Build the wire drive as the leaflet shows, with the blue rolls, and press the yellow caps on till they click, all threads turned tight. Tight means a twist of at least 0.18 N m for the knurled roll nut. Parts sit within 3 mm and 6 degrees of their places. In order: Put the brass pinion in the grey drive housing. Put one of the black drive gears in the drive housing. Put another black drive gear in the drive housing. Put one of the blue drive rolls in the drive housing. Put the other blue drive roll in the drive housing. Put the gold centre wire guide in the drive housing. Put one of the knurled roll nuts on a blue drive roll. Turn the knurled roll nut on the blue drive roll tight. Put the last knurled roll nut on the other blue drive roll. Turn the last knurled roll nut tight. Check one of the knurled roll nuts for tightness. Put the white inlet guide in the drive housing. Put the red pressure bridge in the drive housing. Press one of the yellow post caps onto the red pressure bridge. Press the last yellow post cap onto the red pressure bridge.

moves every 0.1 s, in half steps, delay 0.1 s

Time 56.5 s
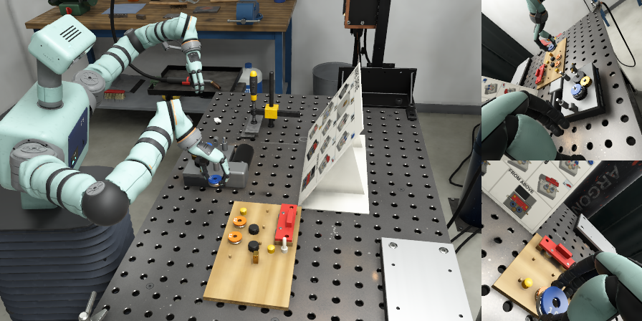C533 R472669490500600500594500465028t512518605i518558606m503558605e423637429 L453653596500600500463500593034t513484604i518437605m503437605e392633660

R470496598502496501500e543486578
R470498600502496501500
R468498597500496500500
R469496595500496500500
R470500585502496501500e520492577
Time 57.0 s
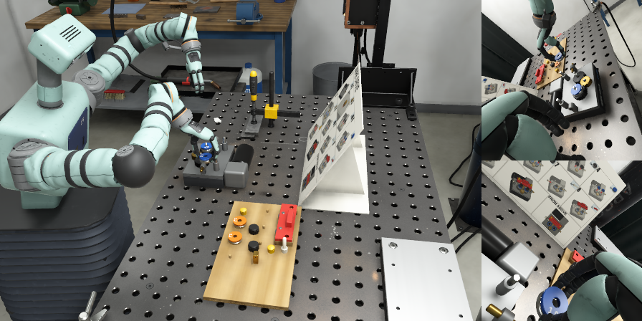C533 R464669518500600499595499468028t512518605i518558606m503558605e434629451 L453653596500600500463500593034t513484604i518437605m503437605e392633660

R478508564e515508560
R486514542502498501500
R490514522
R492510510
R494504504
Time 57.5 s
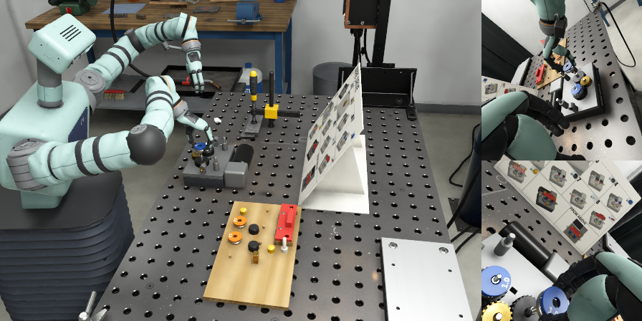C533 R459673534500600499596500470028t512518605i518558606m503558605e437628466 L453653596500600500463500593034t513484604i518437605m503437605e392633660

R497502501
hold
hold
hold
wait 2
R498496495
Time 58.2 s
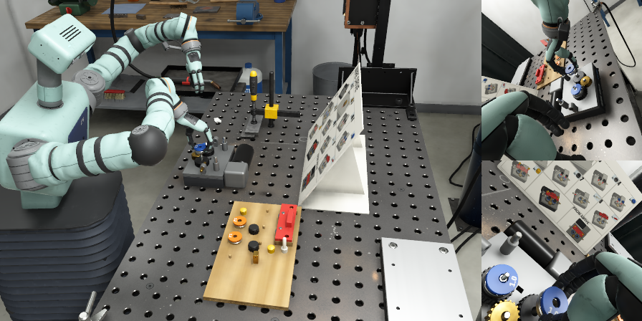C533 R459674535500600500596500471028t512518605i518558606m503558605e437629467 L453653596500600500463500593034t513484604i518437605m503437605e392633660

hold
R497496497t503520494
hold
hold
R498502499503500499500
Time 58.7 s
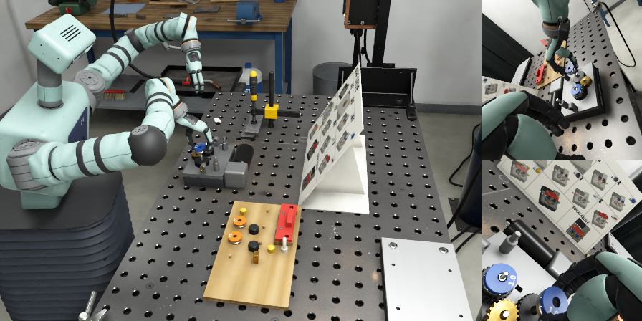C533 R459674534500600500596500471027t513518604i518558606m503558605e437629466 L453653596500600500463500593034t513484604i518437605m503437605e392633660

R498508499505500498500
R499512497504500499500
R499512497
R498510499
R496508499
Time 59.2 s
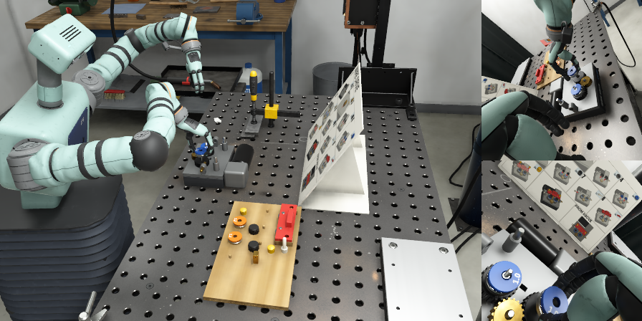C533 R459678535500600502596501471027t513518604i518558606m503558605e438632466 L453653596500600500463500593034t513484604i518437605m503437605e392633660

R497506497
R497504497
hold
R498498499
hold
